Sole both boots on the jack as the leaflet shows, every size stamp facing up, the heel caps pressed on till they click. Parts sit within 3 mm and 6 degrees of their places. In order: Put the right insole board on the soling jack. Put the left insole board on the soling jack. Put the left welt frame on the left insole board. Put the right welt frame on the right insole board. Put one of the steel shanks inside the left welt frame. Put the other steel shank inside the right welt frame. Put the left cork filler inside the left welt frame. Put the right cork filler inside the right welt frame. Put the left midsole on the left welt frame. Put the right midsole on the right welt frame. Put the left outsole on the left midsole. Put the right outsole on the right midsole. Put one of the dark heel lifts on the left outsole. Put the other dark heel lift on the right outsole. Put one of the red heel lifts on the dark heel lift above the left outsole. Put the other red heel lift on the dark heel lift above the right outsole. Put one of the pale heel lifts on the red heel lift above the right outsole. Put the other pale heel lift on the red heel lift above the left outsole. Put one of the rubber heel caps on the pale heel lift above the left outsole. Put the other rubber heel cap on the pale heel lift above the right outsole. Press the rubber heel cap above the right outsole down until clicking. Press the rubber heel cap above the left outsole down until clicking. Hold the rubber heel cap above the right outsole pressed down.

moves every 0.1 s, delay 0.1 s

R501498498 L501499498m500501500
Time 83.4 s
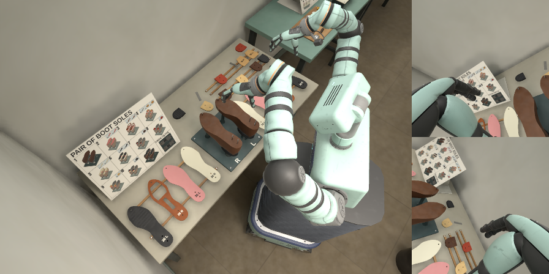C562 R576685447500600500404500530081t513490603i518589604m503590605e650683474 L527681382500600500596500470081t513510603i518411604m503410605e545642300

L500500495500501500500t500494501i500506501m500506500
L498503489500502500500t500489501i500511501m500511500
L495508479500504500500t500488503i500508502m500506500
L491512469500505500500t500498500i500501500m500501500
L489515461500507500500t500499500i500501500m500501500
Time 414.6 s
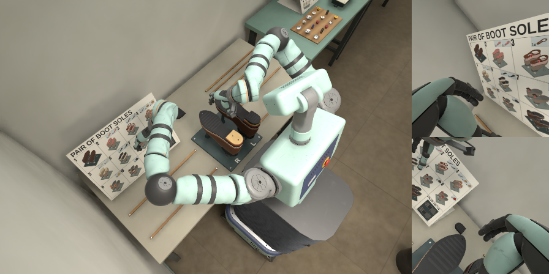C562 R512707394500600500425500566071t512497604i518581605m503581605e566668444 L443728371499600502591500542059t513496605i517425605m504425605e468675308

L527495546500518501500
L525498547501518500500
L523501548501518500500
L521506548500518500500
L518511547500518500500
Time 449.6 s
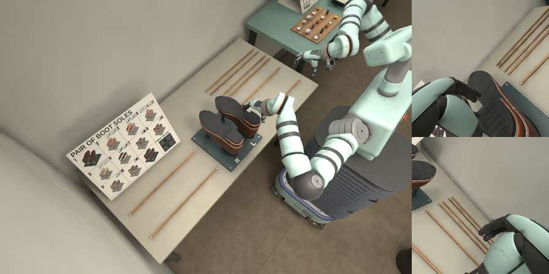C562 R603707444500600500425500566071t512497604i518581605m503581605e657668494 L550728400500600501574500433081t513509604i518412605m503414606e578690310

L502501501t500495501i500505501m500502499
L503505502i500505501
L504508501499500500500t500493501i500505501m500505500
L503509500t500496500i500504500m500505500
L502509500t500496500i500503500m500501500
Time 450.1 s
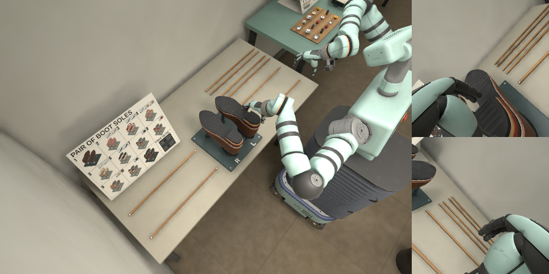C562 R603707444500600500425500566071t512497604i518581605m503581605e657668494 L550732401500600500574500433073t513502605i518418606m503417605e577690311

L501507500t500499500i500501500m500502500
L501504500t500501500
L502501500
hold
hold
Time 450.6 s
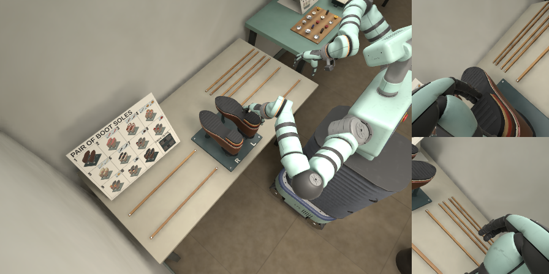C562 R603707444500600500425500566071t512497604i518581605m503581605e657668494 L550735401500600500574500433071t513503605i518419606m503419605e577690311

Lt500495500i500504500m500505500
hold
Li500504500
Lt500498500i500501500m500501500
Lt500493500i500504500m500503500
Lt499500500i500501500m500501500
Lt500501500i500504500m500505500
Lt500497500i500501500m500501500
Lt500490500i500504500m500502500
Lt501484499i500507500m500503499
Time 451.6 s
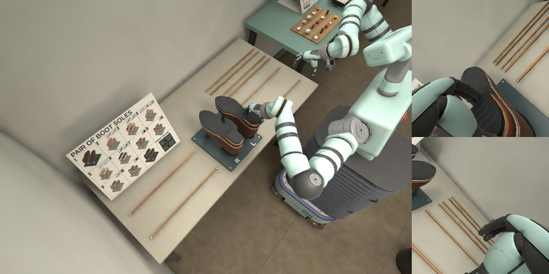C562 R603707444500600500425500566071t512497604i518581605m503581605e657668494 L550735401500600500574500433059t513497605i518425606m504425605e577690311

Lm500504499
Lt501485499i500509500m500506499
Lm500506500
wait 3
L501497500
hold
hold
L501496500
hold
hold
Lt500489500i499506500m500504500
Lt500496500i500502500m500501500
Lt500501500i500499500m500499500
Lt500501500i500499500m500499500
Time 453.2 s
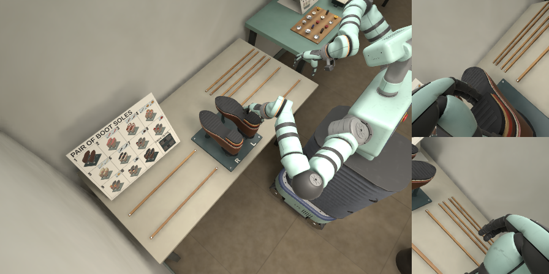C562 R603707444500600500425500566071t512497604i518581605m503581605e657668494 L550735401500600500574500433059t513497604i518425605m504425606e577690311

L502497500t500501500i500498500m500498500
Lt500502500i500497500m500497500
Lt500505500i500495500m500495500
hold
Lt499502500
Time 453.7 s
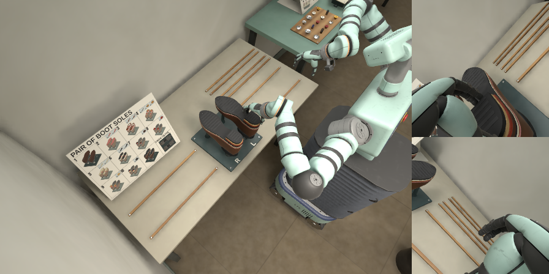C562 R603707444500600500425500566071t512497604i518581605m503581605e657668494 L550734401500600500574500433066t513500604i518421606m504422606e577690311

hold
hold
L502493500
L502488500
L501486500
L501486500
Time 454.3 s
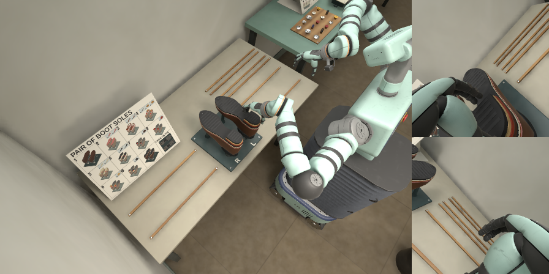C562 R603707444500600500425500566071t512497604i518581605m503581605e657668494 L550731401500600500574500433071t513502604i518419605m504419606e577690311

L502491500
hold
hold
L498497496
L493496491
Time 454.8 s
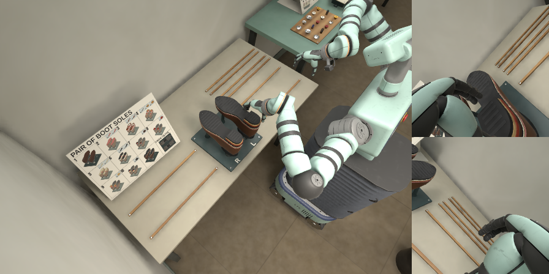C562 R603707444500600500425500566071t512497604i518581605m503581605e657668494 L550729401500600500574500433071t513502604i518419605m504419606e577689311

L486496483e507513490
L480496477500501500500e509517488
L476497471500502500500
L473498468500502500500
L474498471
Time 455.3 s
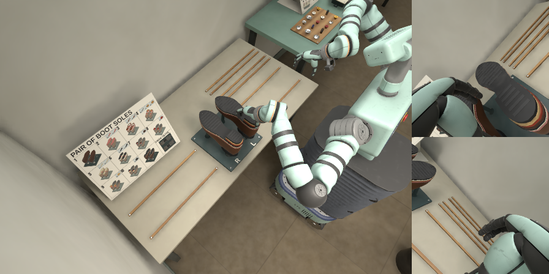C562 R603707444500600500425500566071t512497604i518581605m503581605e657668494 L539728388501600500573500431071t513502604i518419605m504419606e584698304

L478498475500498501500e506510495
L485499482500497501500
L491500489499497501500
L496499495
hold
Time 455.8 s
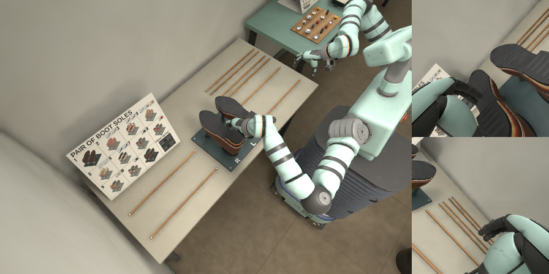C562 R603707444500600500425500566071t512497604i518581605m503581605e657668494 L530728378500600500575500434071t513502604i518419605m504419606e586701302

L502498500500500500500
hold
L502499500
L502502500
L502507500500501500500
L502509500
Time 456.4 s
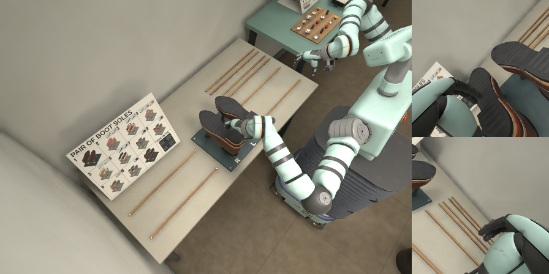C562 R603707444500600500425500566071t512497604i518581605m503581605e657668494 L530729378500600500575500434071t513502604i518419605m504419606e586701302

L502509500
L502507500
L501505500
hold
hold
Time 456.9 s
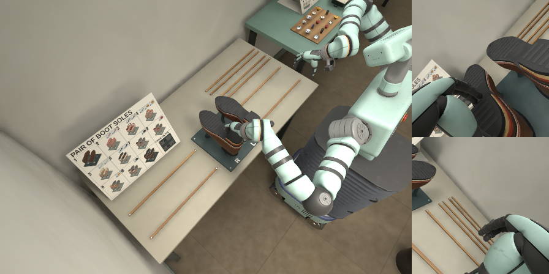C562 R603707444500600500425500566071t512497604i518581605m503581605e657668494 L530735378500600500574500433071t513502604i518419605m504419606e587702301

hold
Lt500495500i500504500m500504500
Lt500494501i500502500m500501500
Lt500497500m500501500
Lt500498500i500501500m500501500
Lt500493500i500504500m500503499
Lt500488500i500508500m500505499
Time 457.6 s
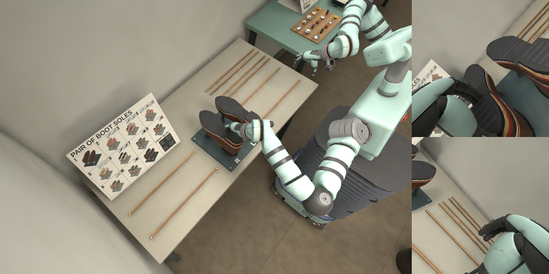C562 R603707444500600500425500566071t512497604i518581605m503581605e657668494 L530735378500600500574500433063t513498605i518422605m504422605e587702301

Li500506500m500503500
Lt501487500i500507501m500503501
hold
Lt501485499i499509500m500505500
hold
Lm500505499
Li500509500
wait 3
L501497501
hold
L502497500
hold
hold
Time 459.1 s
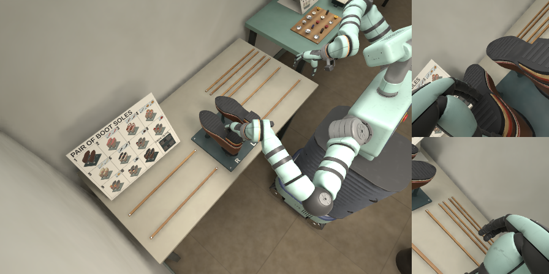C562 R603707444500600500425500566071t512497604i518581605m503581605e657668494 L530735378500600500574500433058t513495605i518425606m504425605e587702301

hold
Lt500489500i500506500m500503500
Lt500496500i500502500m500501500
Lt500501500i500499500m500499500
Lt500501500i500499500m500499500
Lt500502500i500498500m500498500
L501497500t500502500i500498500m500497500
Lt500505500i500496500m500496500
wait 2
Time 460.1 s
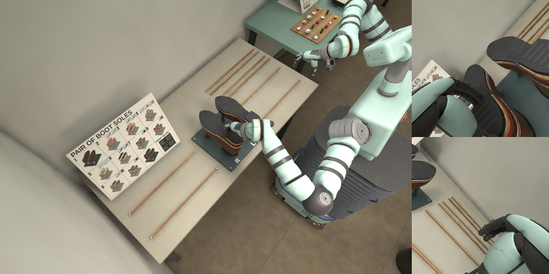C562 R603707444500600500425500566071t512497604i518581605m503581605e657668494 L530734378500600500574500433068t513501604i518421606m504420605e587702301

hold
L502497500
L502491500
L501485500
L499483496e496501503
L496483491500501501500
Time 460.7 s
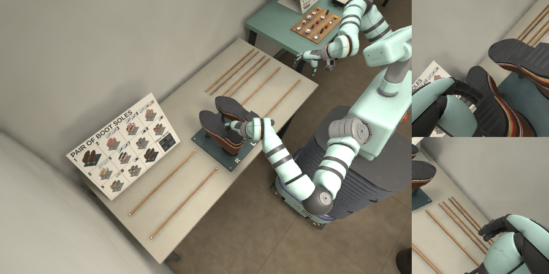C562 R603707444500600500425500566071t512497604i518581605m503581605e657668494 L529730377500600500574500433071t513503604i518420606m504419605e586702301

L489484480500503501500
L481484469500504500500
L476484462500505500500e500503500
L474483459500504500500e497502502
L473482458e496497503
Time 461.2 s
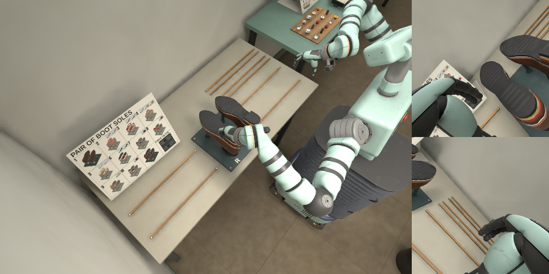C562 R603707444500600500425500566071t512497604i518581605m503581605e657668494 L520722362500600501569500428071t513503604i518420606m504419605e587704301

L473482458499498501500e493493505
L475483460499495501500e491491506
L478484464499494501500e492490506
L484488473499496501500e492491506
L490492483499497500500
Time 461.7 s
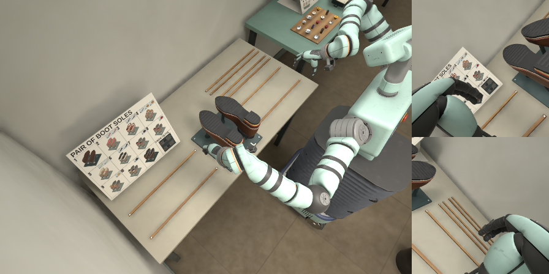C562 R603707444500600500425500566071t512497604i518581605m503581605e657668494 L506714341500600501573501432071t513503604i518420606m504419605e584700303

L496495492
hold
hold
hold
hold
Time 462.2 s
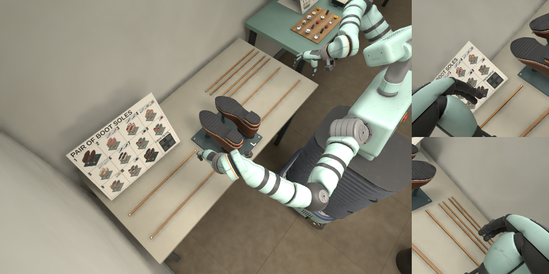C562 R603707444500600500425500566071t512497604i518581605m503581605e658668494 L503713337500600500574500433071t513503604i518420606m504419605e583699304

hold
hold
hold
hold
hold
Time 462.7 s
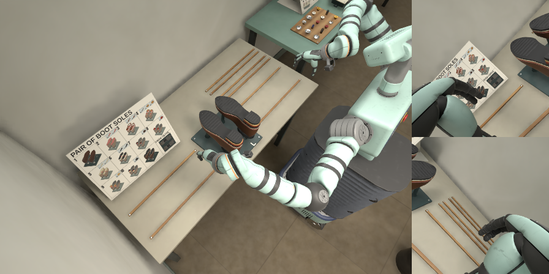C562 R603707444500600500425500566071t512497604i518581605m503581605e657668494 L503713337500600500574500433071t513503604i518420606m504419605e583699304

hold
hold
hold
hold
hold
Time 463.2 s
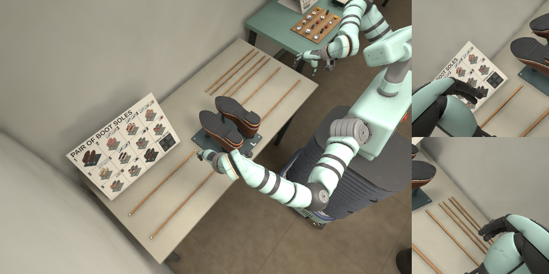C562 R603707444500600500425500566071t512497604i518581605m503581605e657668494 L503713337500600500574500433071t513503604i518420606m504419605e583699304

done
